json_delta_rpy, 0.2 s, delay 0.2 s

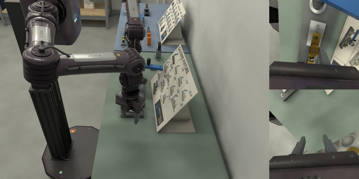R 405 -383 1047, 0 0 -100, 87 -49 0, 50. L 411 -28 976, 0 0 -100, 99 13 0, 27. Base. Camera 421 -1049 1754, 0 77 -64, 100 2 3

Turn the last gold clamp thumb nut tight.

{"left": {"rotation": {"roll": -0.1, "pitch": 0.0, "yaw": -25.6}, "grip": 0.00}}
